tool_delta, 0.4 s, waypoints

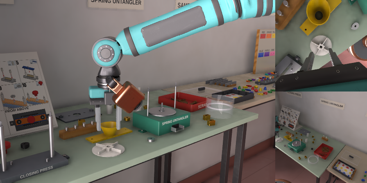R -82 317 905, 0 100 0, 98 0 21, 48. Camera 396, 0 23 97, 100 -2 0

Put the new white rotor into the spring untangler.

R497499562501500499500
